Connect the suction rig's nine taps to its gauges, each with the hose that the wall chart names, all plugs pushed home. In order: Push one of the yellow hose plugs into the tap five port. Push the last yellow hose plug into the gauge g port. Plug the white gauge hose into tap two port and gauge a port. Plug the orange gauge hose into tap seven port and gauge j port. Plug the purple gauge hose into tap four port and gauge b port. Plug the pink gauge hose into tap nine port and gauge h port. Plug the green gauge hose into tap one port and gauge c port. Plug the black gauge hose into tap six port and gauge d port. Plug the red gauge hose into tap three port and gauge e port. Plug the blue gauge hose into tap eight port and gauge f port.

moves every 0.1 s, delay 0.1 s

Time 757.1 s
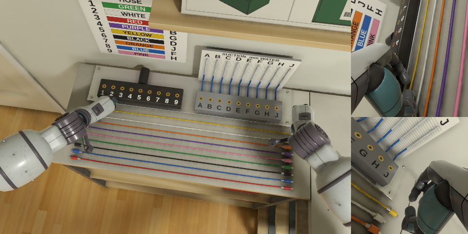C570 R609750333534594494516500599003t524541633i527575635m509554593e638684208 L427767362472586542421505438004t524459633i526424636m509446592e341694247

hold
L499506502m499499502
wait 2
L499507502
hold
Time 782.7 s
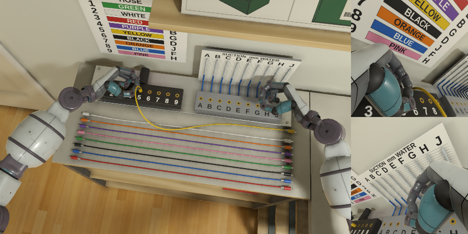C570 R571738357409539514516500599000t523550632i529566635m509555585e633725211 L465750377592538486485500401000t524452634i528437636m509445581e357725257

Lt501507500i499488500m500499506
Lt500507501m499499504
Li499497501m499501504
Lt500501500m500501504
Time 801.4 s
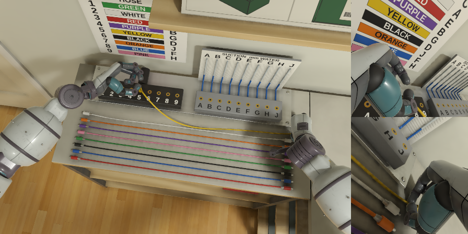C570 R616770334537593501513494599000t524550633i528567634m508553582e640693206 L470736372590541486484500401003t524458633i526425635m508446593e355715258

R500492500t504518489i504482489m500501497
R499488500t503515492i503486492m500501497
R499486500t502511494i502489494m500501497
R499485500t502509495i502491495m500501498
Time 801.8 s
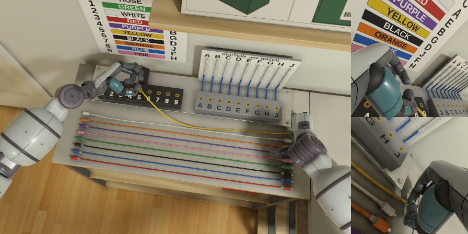C570 R616766334538593501513494599000t524549633i528567635m508555578e640692205 L470736372590541486484500401003t524458633i526425635m508446593e355715258

R499488500m500502499
R499494500t502510495
Rt501508496i501492496m500500501
Rt501506497i501494497m500499502
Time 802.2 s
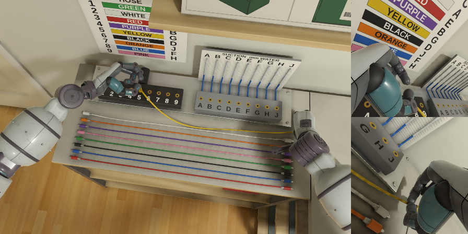C570 R616763334537593501513494599000t524549633i528567635m508556577e641691205 L470736372590541486484500401003t524458633i526425635m508446593e355715258

Rt501504498i500496498m500499504
Rm500499505
Rm500499505
Ri501496498m500500504
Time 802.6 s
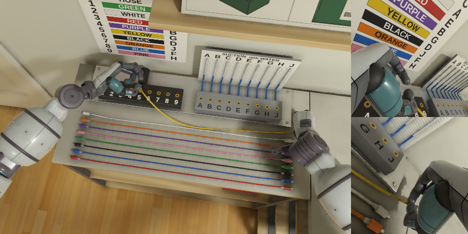C570 R616763334538593501513494599000t523548634i527568636m508554583e641691205 L470736373590541486484500401003t524458633i526425635m508446593e355715258

R499494501501500502500m500500503
R499482501501500508500
R497471502501500514500m500500502e505492490
R492465504502500517500e504489491
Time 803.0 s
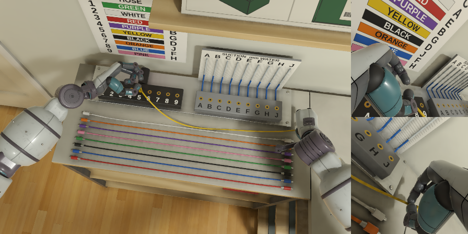C570 R615758335530595502513494599000t524548634i528568636m508554586e641690203 L470736373590541486484500401003t524458633i526425635m508446593e355715258

R487462508502499518500e502492495
R484464510501499519500m500500501e500494499
R481468511501500519500e499497501
R478470513502500519500m500500501e498497503
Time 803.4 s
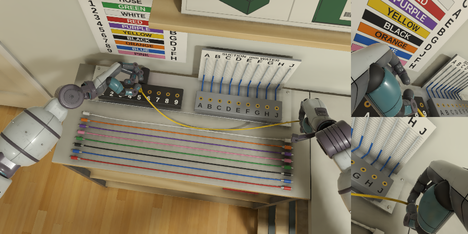C570 R607741339500600505514495599000t524548634i528568636m508554587e642686202 L470736373590541486484500401003t524458633i526425635m508446593e355714258

R476473513502500519500e496499508
R475476514502500519500m500500501e496502508
R474480514502500519500e496504508
R475485514502499518500e496507508
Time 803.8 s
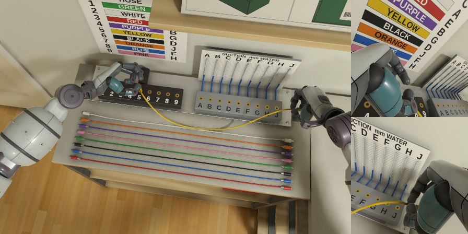C570 R595730345473596508516496599000t524548634i528568636m508554588e640686205 L470736372590541486484500401003t524458633i526425635m508446593e354715258

R475488514502499518500e496510508
R476492513502500519500e496511508
R478497512502500519500
R480501511502500519500
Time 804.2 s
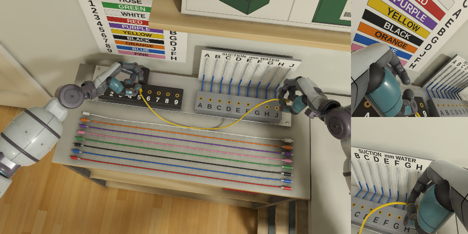C570 R583725351448585510516497599000t524548634i528568636m508554588e638691209 L470736373590540486484500401003t524458633i526425635m508446593e355714258

R482506510502500519500
R485508509502500519500
R487511507502500519500
R490513505502500519500
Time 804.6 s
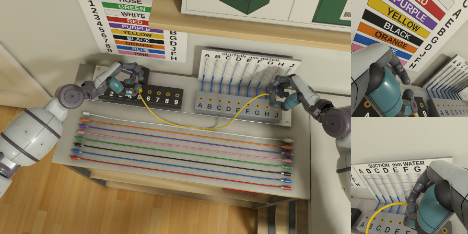C570 R575728356427567512516499599000t524548634i528568636m508554588e637701211 L470736373590541486484500401003t524458633i526425635m508446593e355714258

R492516504502499519500e497531501
R495518503502500519500
R497520502502500516500
R498522501502500512500
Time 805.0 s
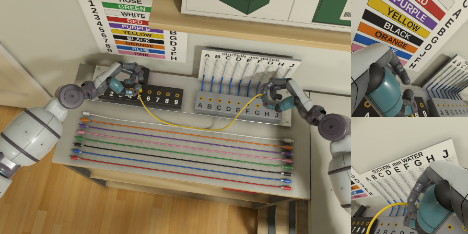C570 R572734357412545514516500599000t524548634i528568636m508554588e635715211 L470736373590541486484500401003t524458633i526425635m508446593e354715258

R499518500501500507500
R499509500
R499502500500500501500
hold
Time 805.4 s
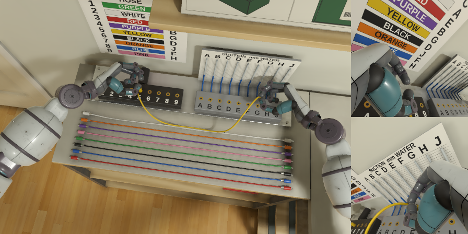C570 R571738357409539514515500599000t524548634i528568636m508554588e634721211 L470736373590541486484500401003t524458633i526425635m508446593e355715258

Rm500500499
hold
R500503500500500499500
R499509500500500498500
R497515500500500497500
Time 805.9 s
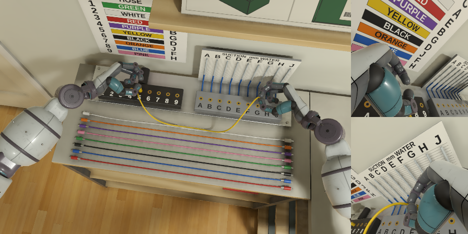C570 R571739357409540514515500599000t524548634i528568636m508554587e634721211 L470736373590541486484500401003t524458633i526425635m508446593e355715258

R497517500500500497500
R497517501500500497500e499500501
R497518501499500497500
R497515500
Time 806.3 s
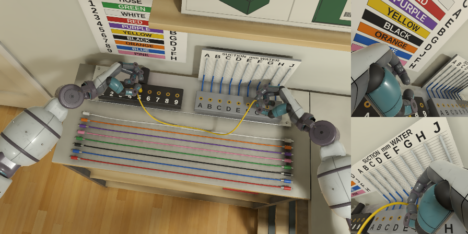C570 R570747358411544514515500599000t524548634i528568636m508554587e634722211 L470736373590541486484500401003t524458633i526425635m508446593e355715258

R499512500500500499500
R501508500
R502506500
R502504501
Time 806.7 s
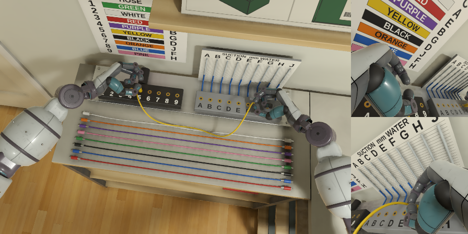C570 R570752358412545514515500599000t524548634i528568636m508554587e633724212 L470736373590541486484500401003t524458633i526425635m508446593e355715258

R502503501
R502504500
R502504500
R503503501
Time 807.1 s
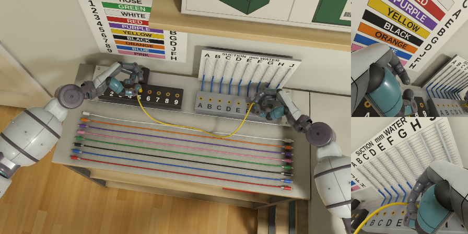C570 R571753358412545514515499599000t524548634i528568636m508554587e633725212 L470736372590541486484500401003t524458633i526425635m508446593e354715258

R505502502500500502500
R507501502500500503500m500500501
R508502502500500503500
R509502502500500504500
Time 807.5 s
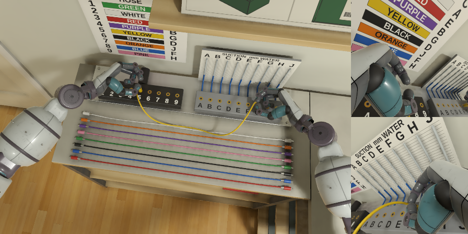C570 R573752358410542514515499599000t524548633i528568636m508554588e632727212 L470736372590541486484500401003t524458633i526425635m508446593e355715258

R508502502500500504500
R508503502500500504500
R508504502500500503500
R506504501500500503500t501506497i501495497m500500499
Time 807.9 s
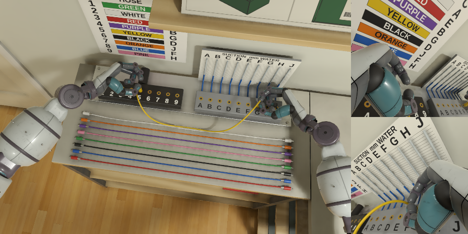C570 R575752359408538514515500599000t524548633i528568636m508554588e631729212 L470736372590541486484500401003t524458633i526425635m508446593e355715258

hold
R501503501t501507497i501494497
hold
Rt501508496i501493496m500500499
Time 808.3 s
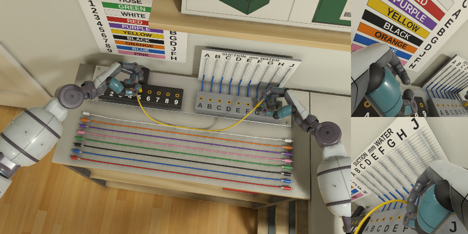C570 R576752359408536514515500599000t525548633i528567636m508554587e630731212 L470736372590541486484500401003t524458633i526425635m508446593e355715258

R500506500
R500511501t501509495i501491495m500500499
R500514501
R499515501t501511495m500500499
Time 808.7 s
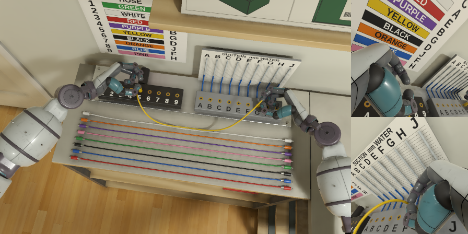C570 R576752359408536514515500599000t524548633i528567635m509554586e630732212 L470736372590540486484500401003t524458633i527425635m508446593e355715258

hold
Ri502490495m500500498
R502511500t502512494i502489494
R502512500
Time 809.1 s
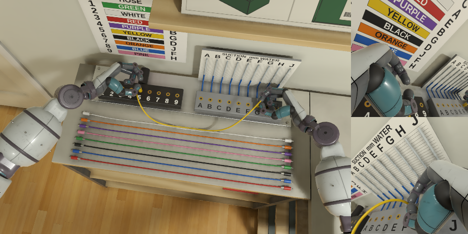C570 R575753359408536514515499599000t524548633i528567635m509554585e630732213 L469736372590540486484500401003t524458633i526425635m508446593e354715258

Rt502513493
R502513500t502514493i503488493m500500499
hold
hold
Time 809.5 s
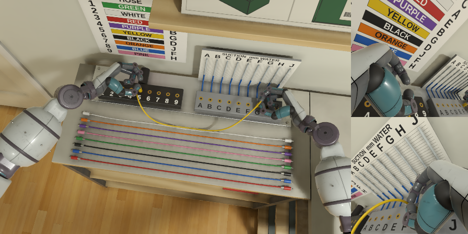C570 R576755359408536514515500599000t528549633i535566635m509554584e630733212 L470736372590540486484500401003t524458633i526425635m508446593e355715258

Rt498515492i495488493m500500499
Ri494489494
Rt497516491
Ri494489493m500501499
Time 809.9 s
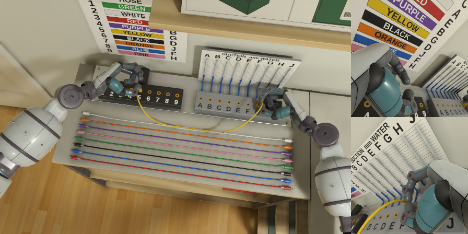C570 R576755359408536514515500599000t529548634i537565635m509554583e630733212 L470736372590541486484500401003t524458633i526425635m508446593e355715258

R500505500t498517490
R501502500t499518490i496486491
R502504500i504483490m500500499
R502501500t503518489i504482489
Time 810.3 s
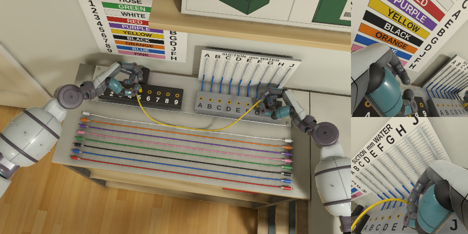C570 R575754359408536514515500599000t524549634i528568636m509555582e630732212 L469736372590540486485500401003t524458633i526425635m508446593e354715258

R502499500t503519489m500500499
Rt503520488i504481488m500500499
Rm500500499
Rt503521487i504481487m500500499
Ri504480487
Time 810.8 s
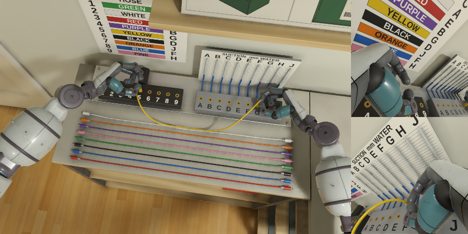C570 R575753359408536514515500599000t524549634i528567636m509555580e630732212 L470736372590541486484500401003t524458633i526425635m508446593e355715258

Rm500500499
Rt503520488i504482488
Rt502510493i502491493m500499504
Rt501498498i500503498m500500507
Rt500492500i499508500m500498510
Rt499492500i498508500m500499509
Rt499493501i498507501m500500507
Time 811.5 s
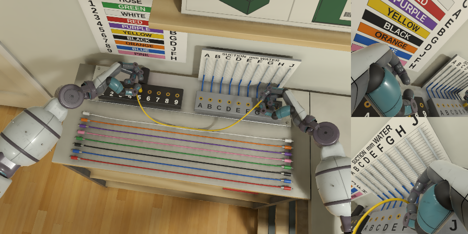C570 R576753359408536514515500599000t524545633i527572635m509554588e630732212 L470736373590541486484500401003t524458633i526425635m508446593e355715258

Rt500497500i500502500m500501503
Rt501500500
R501498500500500499500t500501500i500499500 L499498500500500501500
R502493500500500497500t500501500i500499500 L497495501501500503500
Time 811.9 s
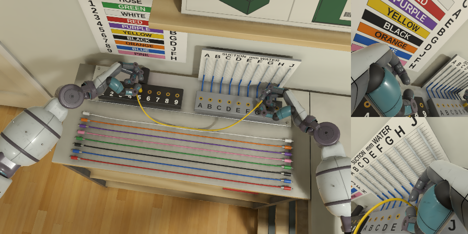C570 R576753359408536514515500599004t524541633i527576635m509554593e630732212 L470736373590541486484500401003t524458633i526425635m508446593e354714258

R503487499500500493500 L495490501501500507500
R505483498499500488500 L493488500501500512500
R507480497498500484500 L491485499502500516500
R508480496497500482500e510457500 L490486499502500518500
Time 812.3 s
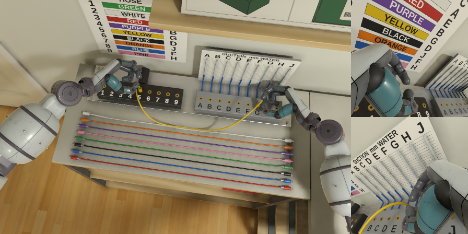C570 R578748359413548513515499599003t524542633i527575635m509554593e634721212 L467732373584552487484500401003t524458633i526425635m508446593e353704259

R508481496497500481500 L489487498502500518500
R509481494497500481500 L487490497502500518500
R509482492497500481500 L484492497502500518500e499469498
R509482491498500481500 L483492496502500518500
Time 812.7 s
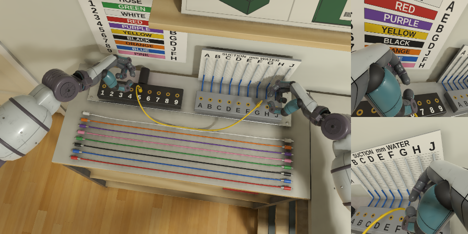C570 R582741356429570511515500599003t524542633i527575635m509554593e637705211 L461728372568573489485499401003t524458633i526425635m508446593e353690258

R509484489498500481500 L481493493502500519500
R509486487497500481500 L479495492502500519500
R509488486497500482500e503473495 L477496492502500518500
R510491485497500482500 L475499491502500518500
